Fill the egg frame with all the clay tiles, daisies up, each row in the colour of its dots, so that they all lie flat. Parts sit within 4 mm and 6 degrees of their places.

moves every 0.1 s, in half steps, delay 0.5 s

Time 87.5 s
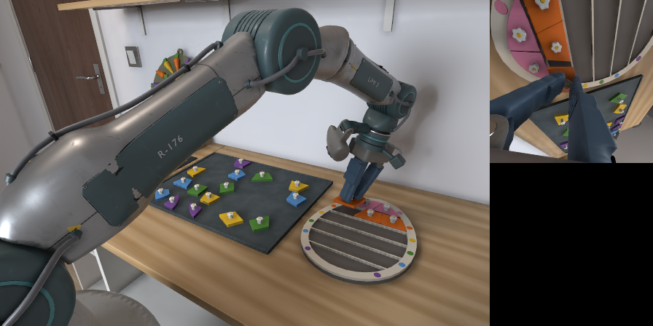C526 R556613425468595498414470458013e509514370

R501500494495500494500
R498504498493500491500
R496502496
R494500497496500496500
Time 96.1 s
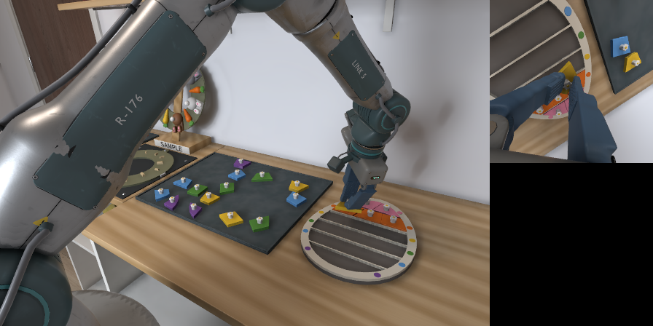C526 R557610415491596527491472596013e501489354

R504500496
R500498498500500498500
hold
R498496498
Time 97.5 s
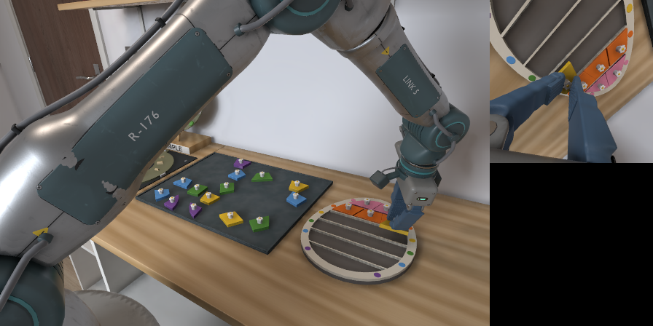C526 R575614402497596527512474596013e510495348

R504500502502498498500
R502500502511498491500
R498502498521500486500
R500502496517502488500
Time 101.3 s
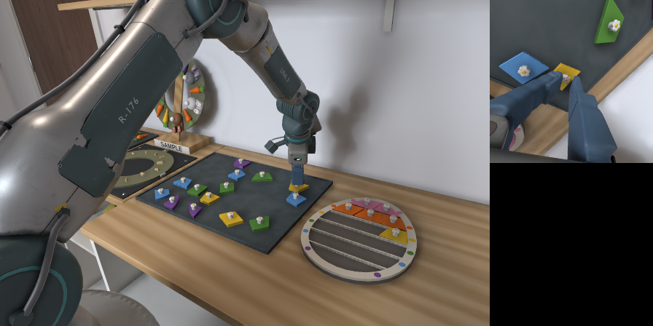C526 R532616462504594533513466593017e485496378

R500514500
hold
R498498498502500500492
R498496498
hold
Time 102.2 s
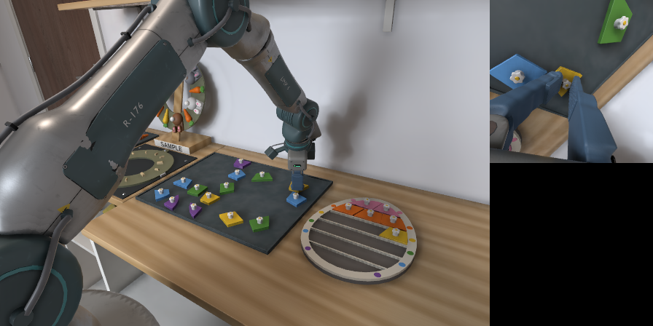C526 R532621463505594534514466593017e486499380

R513452472498498500504
R531456447
R552466416496498504500
R565474393496498504500
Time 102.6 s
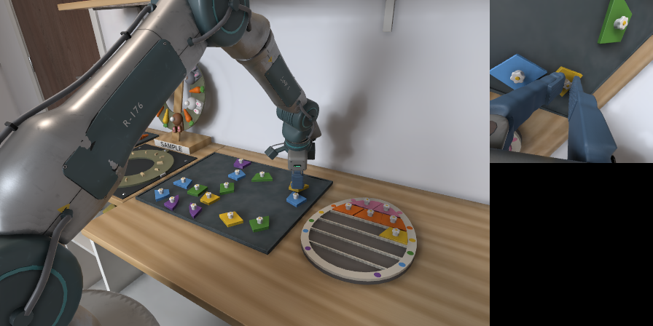C526 R532620463505594534514466593013e486499380

R574484380494498505500
R574490378494498505500
R574492380494498505500
R572496382494498503500
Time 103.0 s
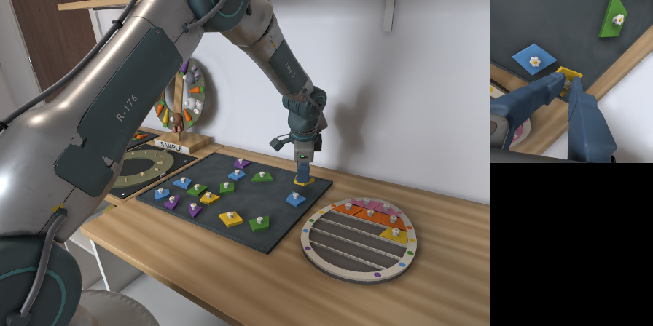C526 R536612456504594533513467593013e486494375

R563504393494498503500
R553512410
R538518438496500502500
R522516462
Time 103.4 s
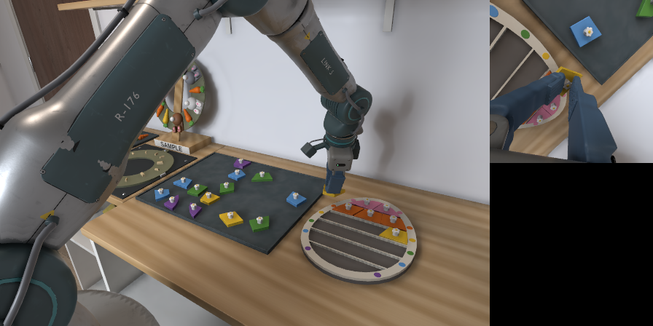C526 R551609433500595530513470594013e494489364

R508510481
hold
R500498498
hold
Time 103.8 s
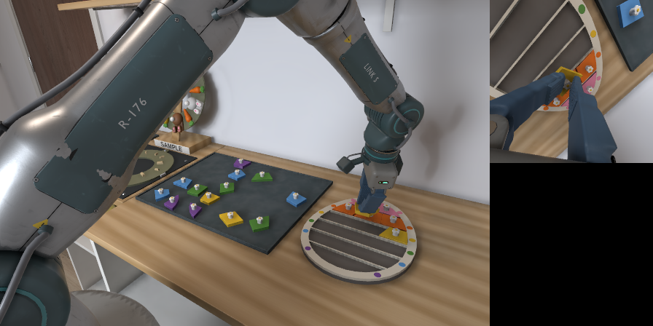C526 R564611413497596528512473595013e502489354

hold
hold
R498508498
R500518498502500498500
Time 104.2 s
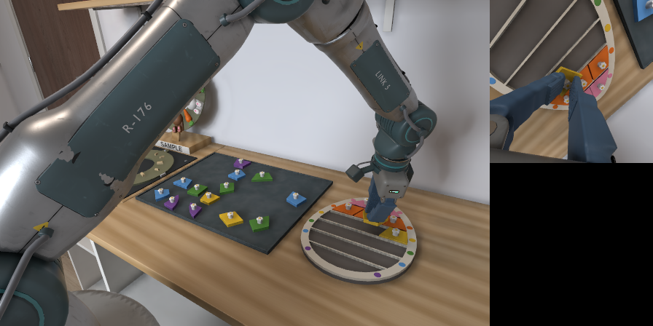C526 R566613409497596527513474596013e504491352

R500522498
R500516498
R498512498
R498506498
R502502498
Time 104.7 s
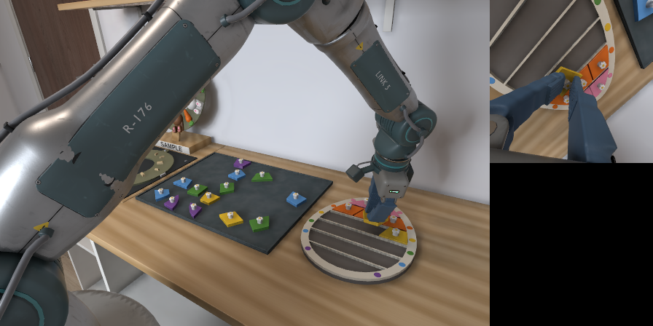C526 R566614410497596527513474596013e505491352

R506500499502500500500
R504500500511500493500
R500502498521500486500
R498500496517500486500
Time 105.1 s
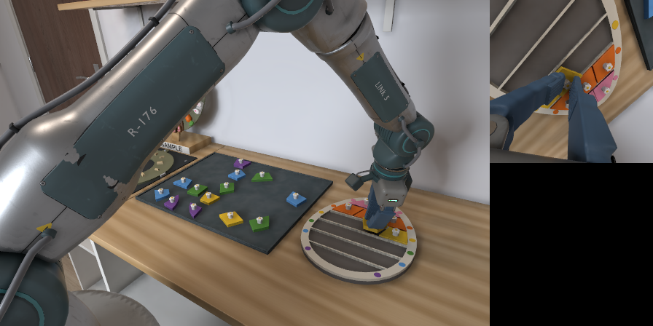C526 R567618410498596528512473595013e506493353

R498500496506500495510
R498498498500500500504
hold
hold
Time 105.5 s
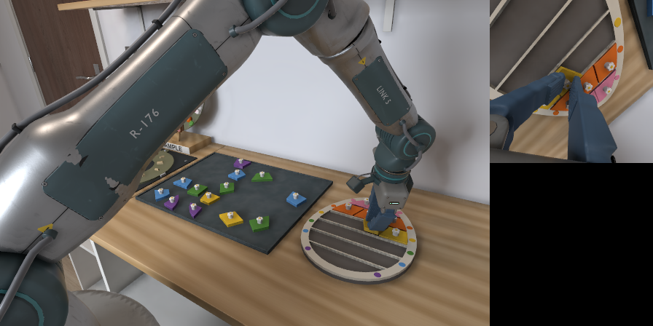C526 R567619410499595530512470595013e507494353

hold
hold
R498478496
R496460498500496500500
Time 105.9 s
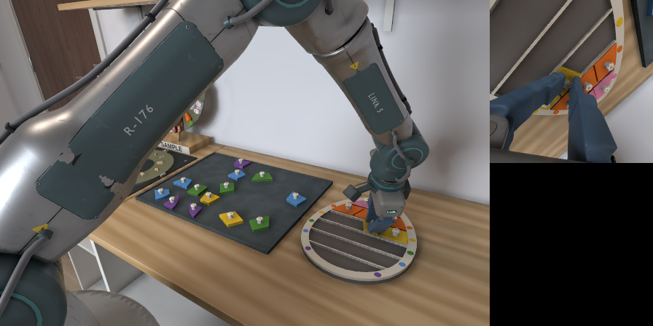C526 R567620410505593537510463592015e506492351

R481458506500482500500
R457470516500466500500
R430478527500444500500
R411480535500428500500
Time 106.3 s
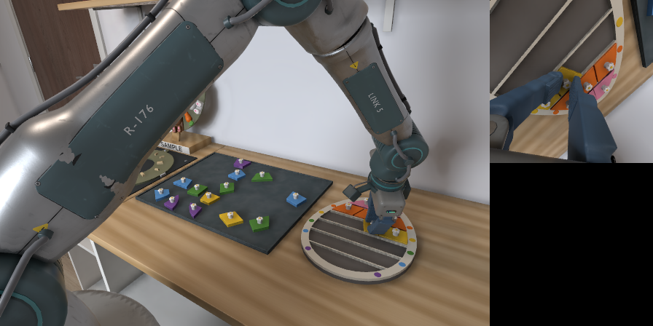C526 R567620410504593537510463592017e506492351

R404484540500418500500
R402488540500416500500
R401494538500416500500
R401496536498416500500
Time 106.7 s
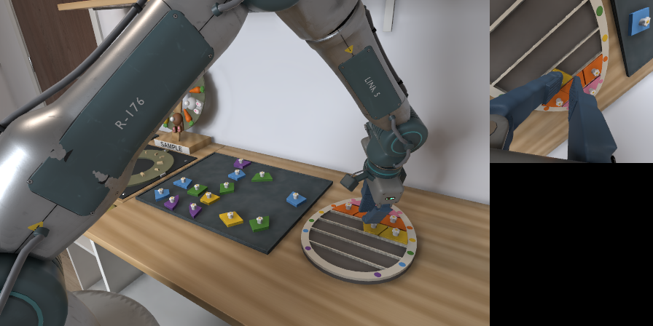C526 R562613412498593537495463593017e503488350

R403496536498418500500
R403496536500418500500
R405498534500418500500
R405500534500418500500
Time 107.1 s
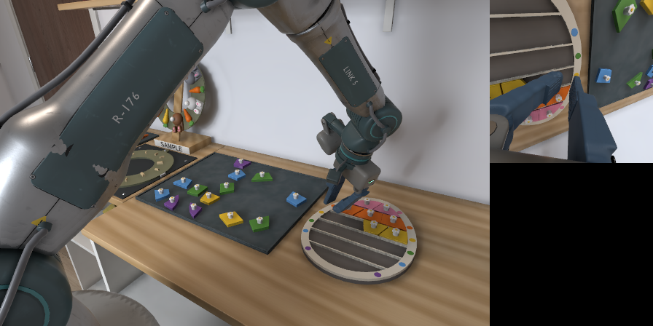C526 R542610420479593530445463575017e498487355

R407498534500418500500
R407498534500418500500
R407498536500418500500
R407500536498418500500
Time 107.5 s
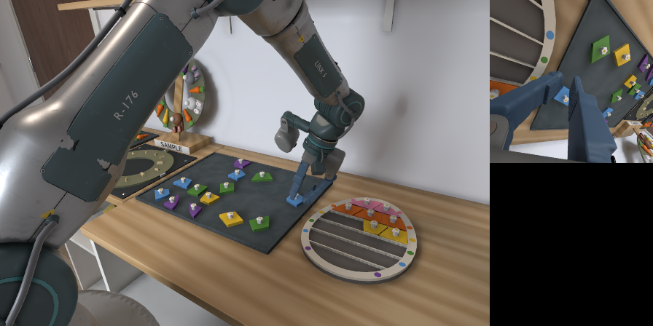C526 R523610427467593513412464532017e493489364

R409500535500418500500
R411502535500418500500
R411506535500418500500
R413510537500420500500
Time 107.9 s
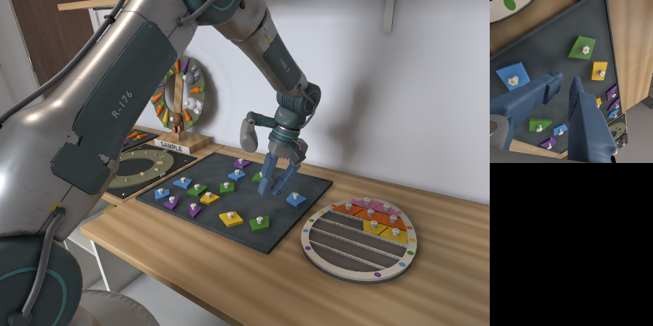C526 R504610434466594492409465478017e484492375

R421514532502428500500
R434514527502440500500
R456512519502458500500
R473510511500474500500
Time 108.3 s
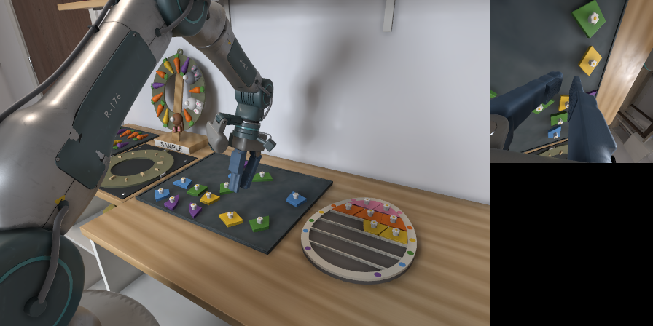C526 R485611442476593474437465431017e472495385

R486504503500488500500
hold
hold
hold
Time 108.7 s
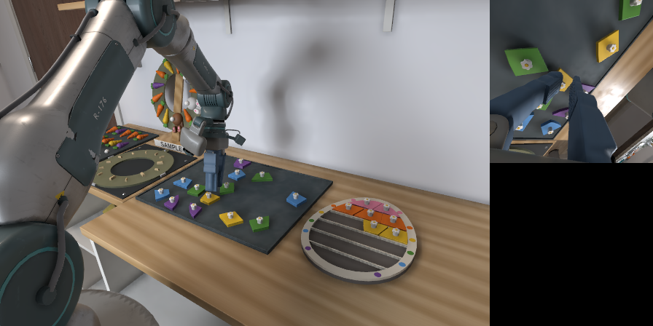C526 R470614448491594466476465409017e459499393

hold
R499510494
R497522490502500500500
R497524490
R498516496
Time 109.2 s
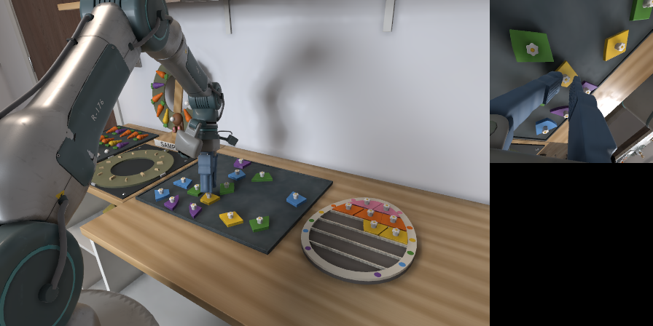C526 R468615449494594465484465408017e455501395

R500506498
R500500498500500500492
hold
hold
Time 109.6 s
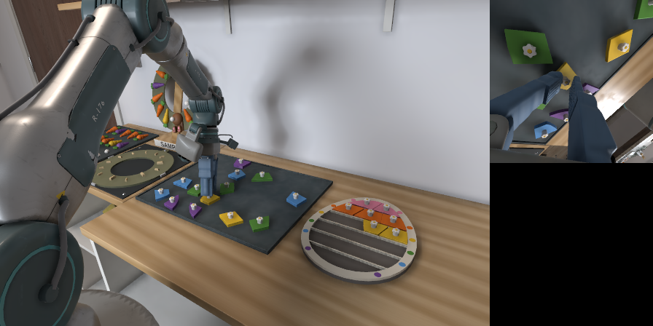C526 R468619448494594466484465408017e455501395

hold
R498494498
R498478498500500500495
R502462496500504500504
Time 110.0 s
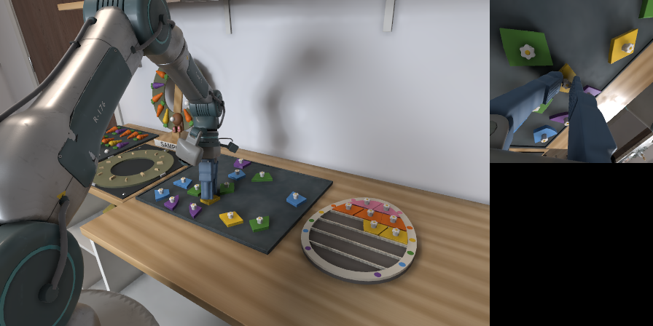C526 R468620448494594466484465408016e456502395

R515460490502518498500
R532468483502534498500
R554474474502556500500
R569478469500572500500
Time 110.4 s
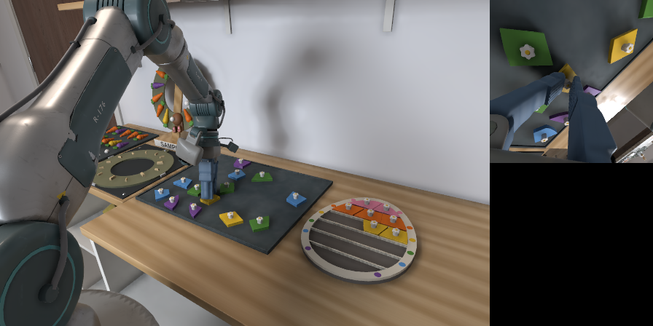C526 R468620448494594466484465408013e456502395

R577480466500582498500
R577486466500582498500
R577488466502582496500
R579492468502582496500
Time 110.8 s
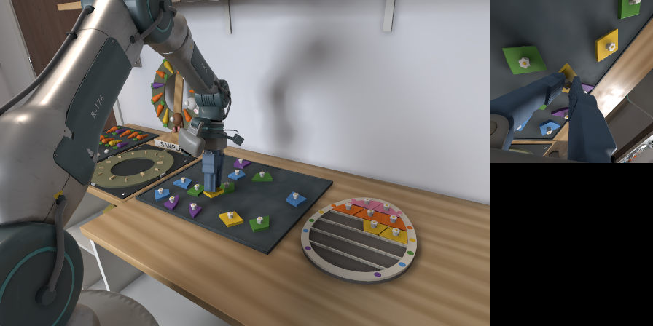C526 R472613446489594468468466411013e458498392

R581492468500582496500
R581494468500580498500
R581494468500580498500
R581496468500582496500
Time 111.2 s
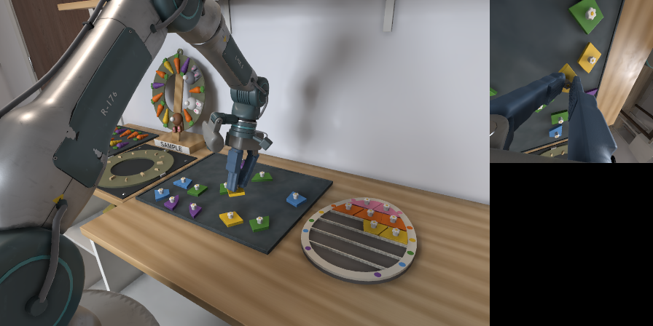C526 R488610440475594479425467443013e470494385

R583494467498582496500
R583496467498582498500
R583494467498582498500
R583496465498582498500
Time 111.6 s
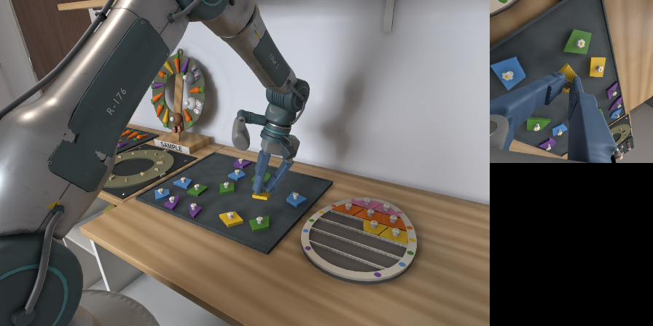C526 R505609434469595495405469494013e481490376

R583496465498582498500
R585500465498582498500
R585502465498582500500
R583506465498580500500
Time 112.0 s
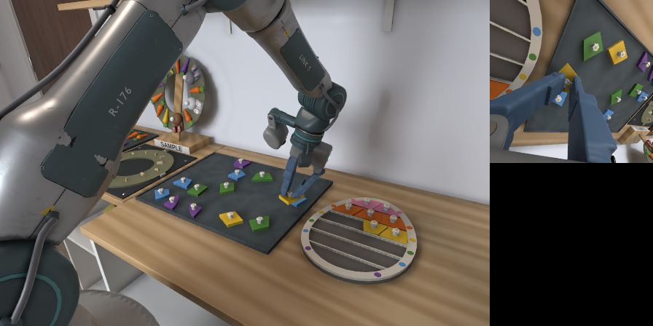C526 R522609428472595512418470548012e488488367

R575510468498572500500
R564512473498562500500
R544510481498544498500
R525508487498526498500
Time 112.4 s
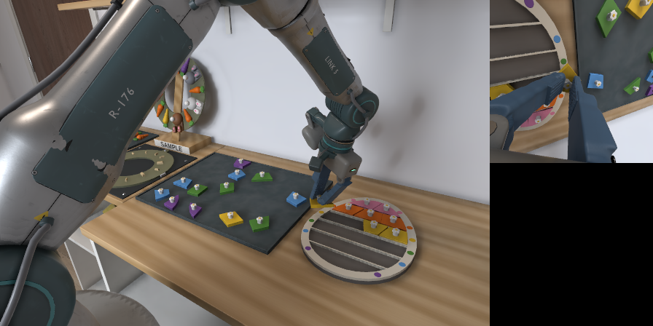C526 R540609422483596523458472586012e494486360

R509504493500512498500
R504500496500504500500
hold
R498496498500500500500
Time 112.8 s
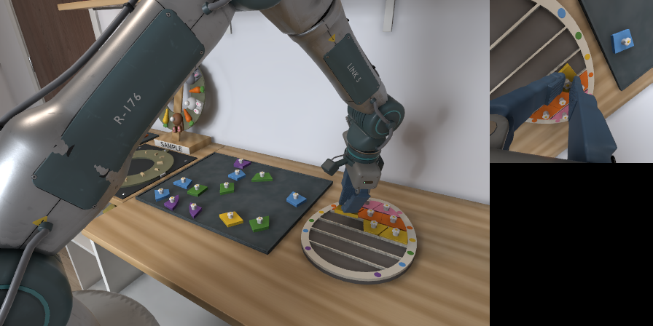C526 R555612416494596527504473596012e499488356

R498498498
hold
hold
R500508496496500500500
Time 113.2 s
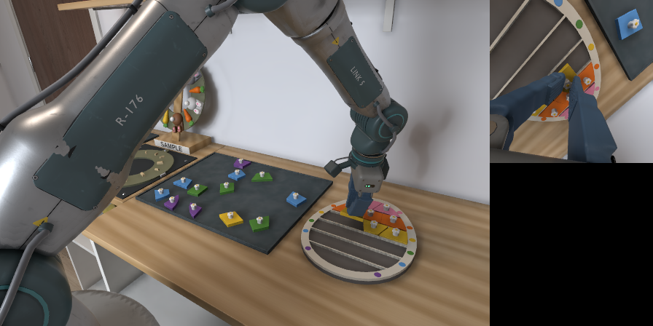C526 R557613416497596527512474596012e500488355

R499518494492498501500
R500524496
R500518498
R498512498
R498506498
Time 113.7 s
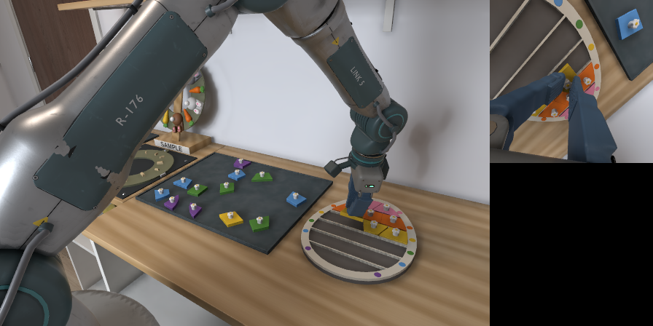C526 R557613416497596527512474596012e500488355

R502500500
R506498501502500498500
R504500500511500491500
R500504498521500486500
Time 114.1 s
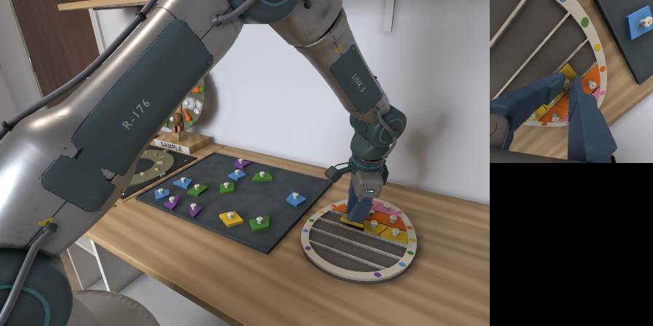C526 R557618415496597523511477597012e501491357

R498502496517500488500
R498502496506500495510
R500500498500500500504
hold
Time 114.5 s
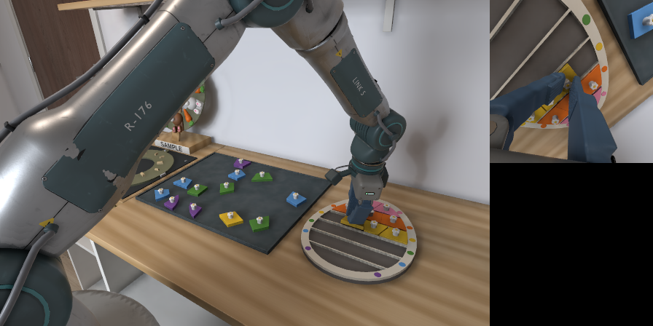C526 R558619415497597523511477597012e502492358

R497500494
hold
hold
hold
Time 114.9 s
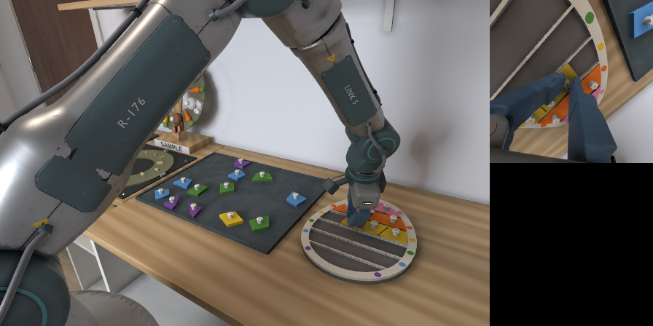C526 R558620415504594533509467594013e501490355

R498478498
R494460499
R472454503500494498500
R443464508500488500500
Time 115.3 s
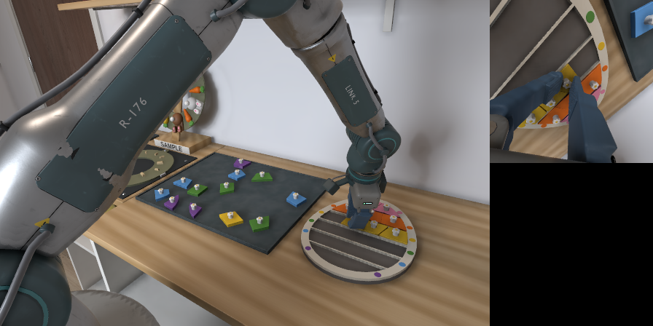C526 R558620415503594533509467594016e501490355

R407472516500480500500
R381480520500474500500
R366488522500470502500
R365494520500470502500
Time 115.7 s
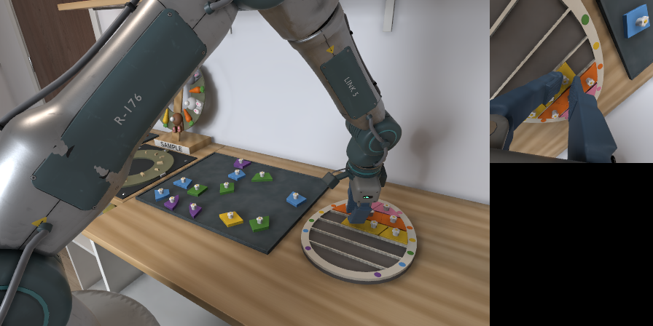C526 R557615415503594533509467594016e500488354

R367498520502470502500
R366500522502470502500
R366502522500468502500
R368506522500470502500
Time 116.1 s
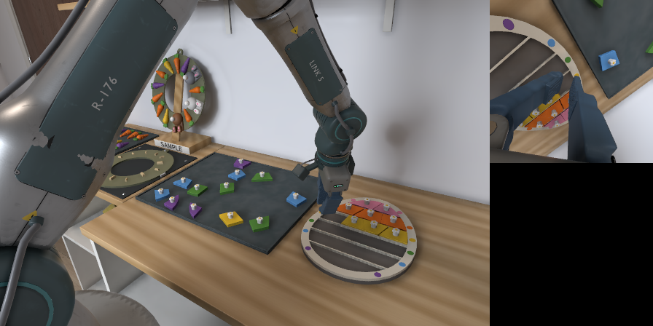C526 R537610419499594533494467594016e490480354

R381512518500472502500
R399518514500478504500
R431518509502484504500
R458516506502490502500
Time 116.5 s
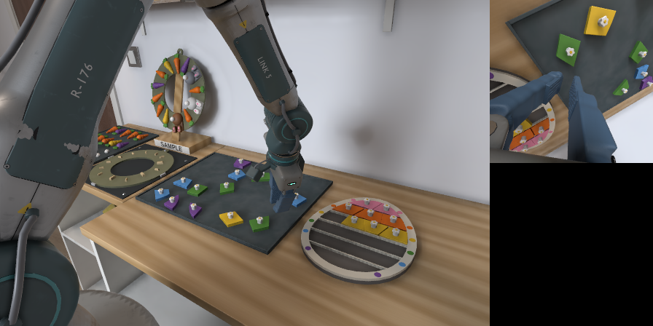C526 R510610423492594532475467591016e479474357

R480508502
R490502499
hold
R500498498
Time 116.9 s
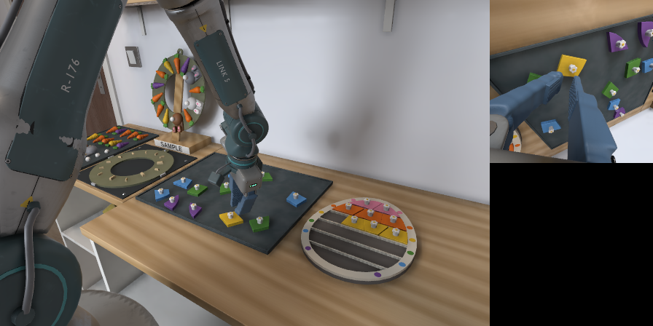C526 R487613426485594530459467585016e470473361

hold
hold
hold
R498510502500498500500
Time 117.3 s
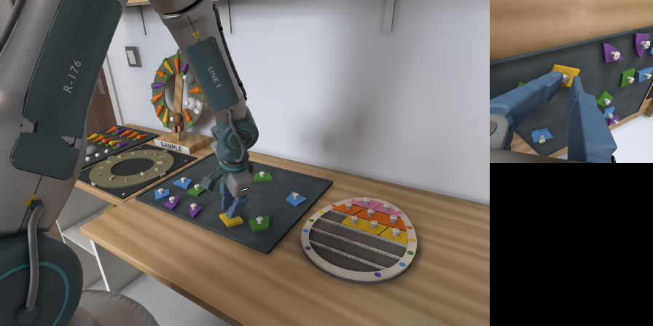C526 R483616427484594530457466584016e468474363

R496522504
R496524504
R498514500
R498504498500500500500
R498500498500500500492
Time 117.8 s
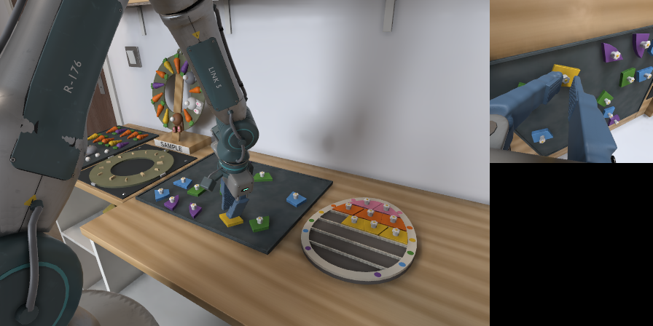C526 R484616427484594530457466584016e468474363

R498498498
hold
hold
R500494496
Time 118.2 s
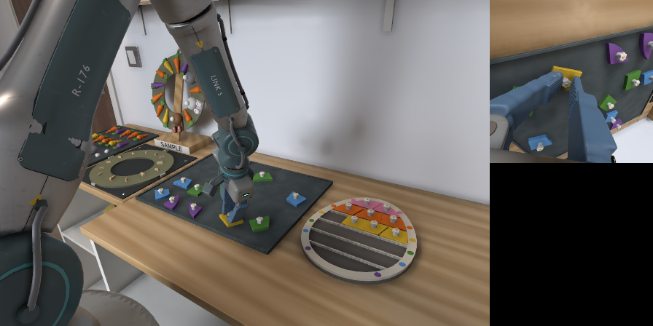C526 R483620428484594530456466583016e470477367

R500478496
R504460496500500500495
R526452495502494498504
R556458492504488498500
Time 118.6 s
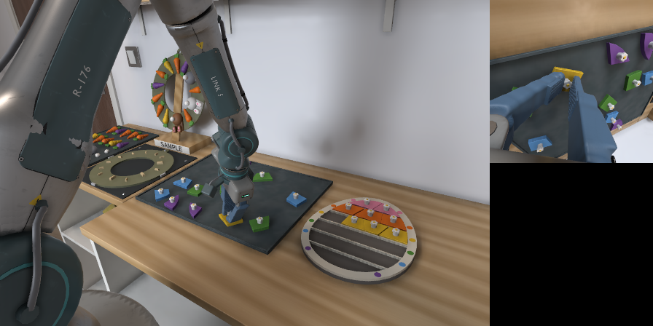C526 R483620428484594530456466583013e470477367

R595466488506480497500
R623474485508476497500
R637482482510472497500
R637488482510472495500
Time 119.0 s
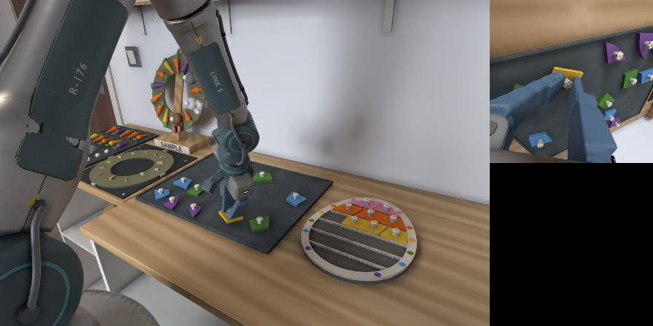C526 R484617428484594530456466583013e469475364

R635492482510472495500
R631496484510472495500
R619504484508474497500
R599510486508480497500
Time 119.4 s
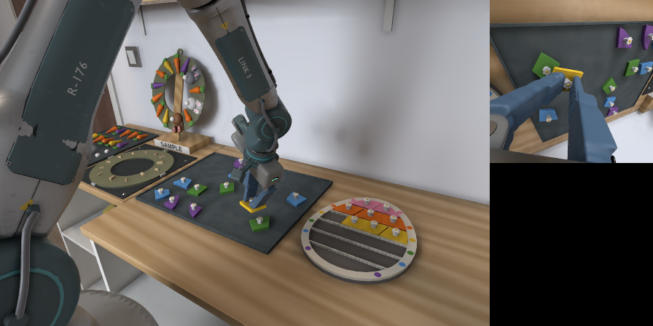C526 R501610426481593531446463576013e476475359

R569514491506486497500
R542514494504492498500
R518508496
R504502498
